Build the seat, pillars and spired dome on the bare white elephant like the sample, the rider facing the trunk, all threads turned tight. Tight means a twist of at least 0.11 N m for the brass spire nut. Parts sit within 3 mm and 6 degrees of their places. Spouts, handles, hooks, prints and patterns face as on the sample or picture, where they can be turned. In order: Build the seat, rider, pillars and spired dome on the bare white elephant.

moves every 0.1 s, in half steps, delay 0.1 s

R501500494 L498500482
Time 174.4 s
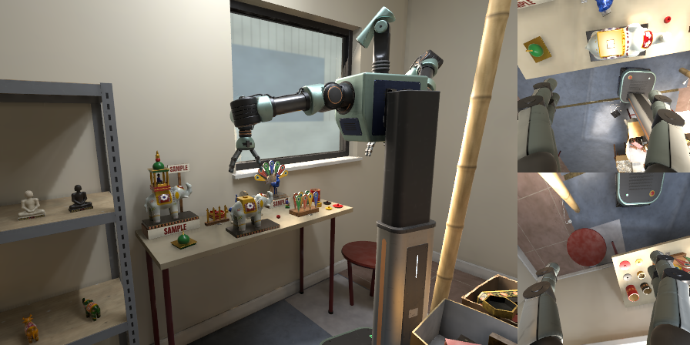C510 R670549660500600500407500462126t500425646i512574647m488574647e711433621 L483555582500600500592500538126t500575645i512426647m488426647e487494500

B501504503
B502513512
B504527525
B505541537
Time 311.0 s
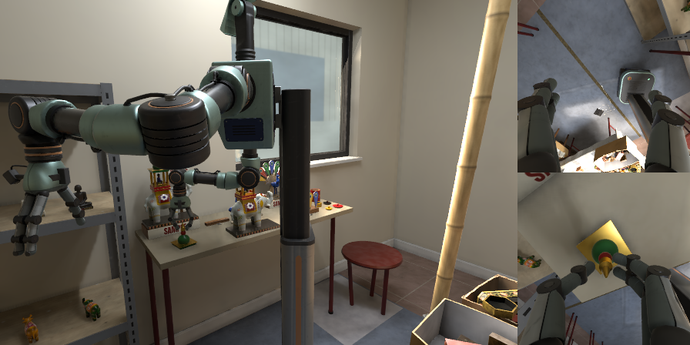C510 R408618561500600500598500519025t500479645i512521646m488521647e488561556 L394555388499600501506499600126t500575645i512426647m488426647e468505360

R503502500500406500500
R504502499499384501500
R504502499499376501500
R504502501500376500500
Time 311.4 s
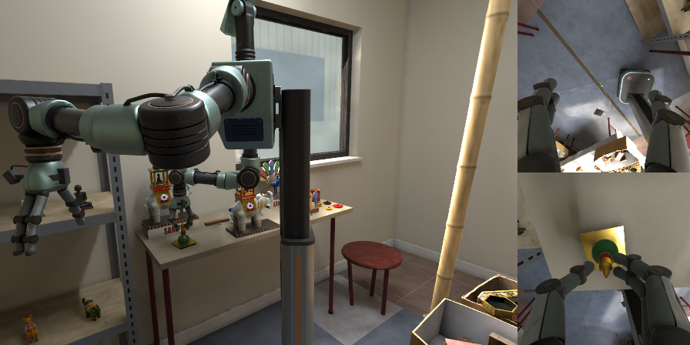C510 R408618560500600500574500567027t500478645i512522646m488521647e488561555 L394555388499600501506499600126t500575645i512426647m488426647e468505360

R504502501500378500500
R504502501500378500500
R504502501500378500500
R504502501500380500500
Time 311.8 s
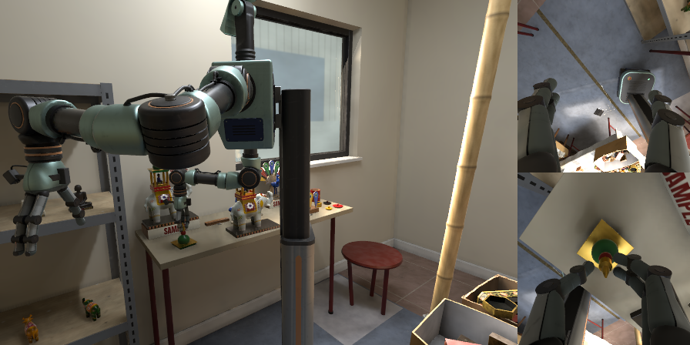C510 R409618560500600500507500600027t500478645i512522646m488521647e489561555 L394555388499600501506499600126t500575645i512426647m488426647e468505360

R504502501500378500500
R506502503500376500500
R504502504500378500500
R504502504500378500500
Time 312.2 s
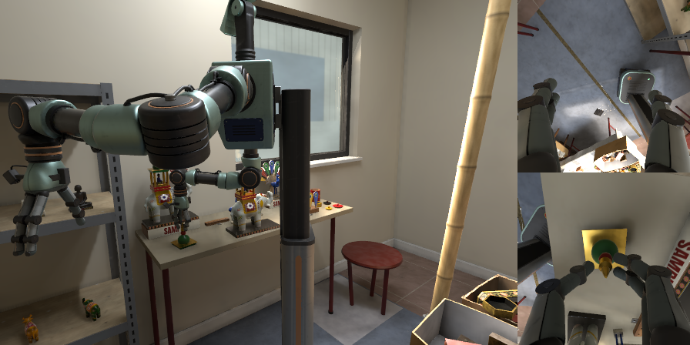C510 R409618560500600500422500563027t500478645i512522646m488521647e489561555 L394555388499600501506499600126t500575645i512426647m488426647e468505360

R503502503500380500500
R501502504500378500500
R501502504500378500500
R501502504500378500500
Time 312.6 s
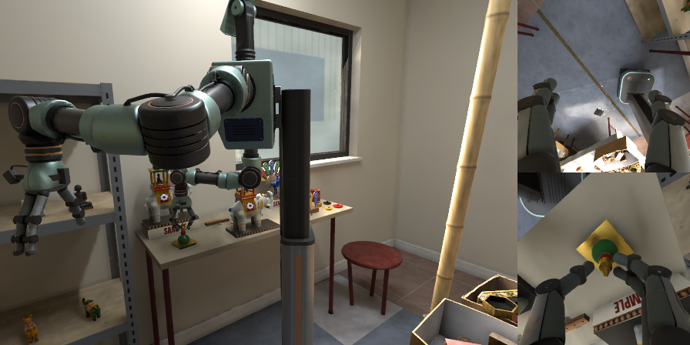C510 R410618561500600500402500482027t500478645i512522646m488521647e489561556 L394555388499600501506499600126t500575645i512426647m488426647e468505360

R501502504500380500500
R500502503500378500500
R500502503500376500500
R500502503500376500500
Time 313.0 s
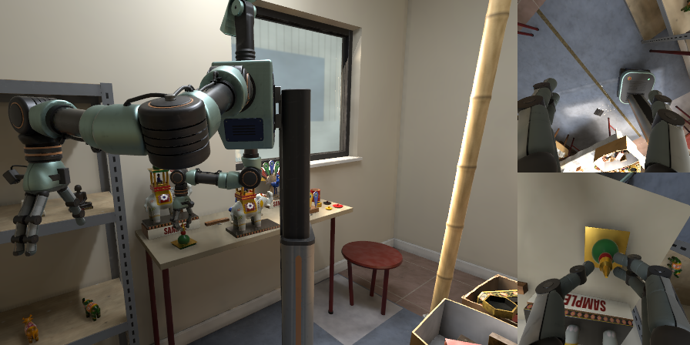C510 R410618561500600500449500414027t500478645i512522646m488521647e489561556 L394555388499600501506499600126t500575645i512426647m488426647e468505360

R500502503500374500500
R499502501500374500500
R499502501500378500500
R500502500500378500500
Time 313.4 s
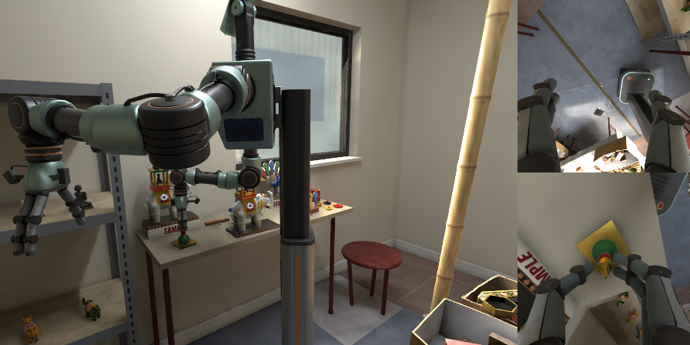C510 R409618561500600500532500405027t500478645i512522646m488521647e489561557 L394555388499600501506499600126t500575645i512426647m488426647e468505360

R500502500500386500500
R500502500500430500500
R500502500500472500500
hold
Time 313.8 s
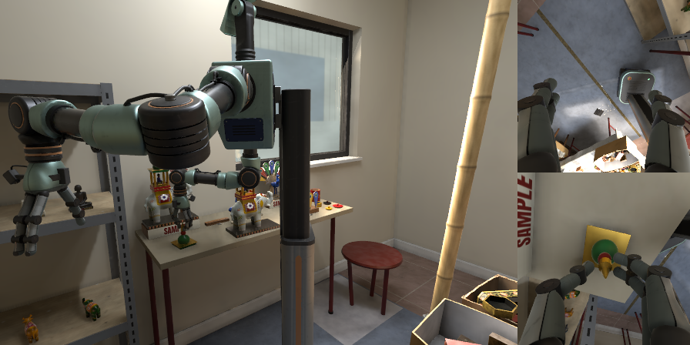C510 R409618561500600500587500451027t500478645i512522646m488521647e488561556 L394555388499600501506499600126t500575645i512426647m488426647e468505360

hold
Rt500504500i500496500m500495500
hold
Rt500504500m500495500
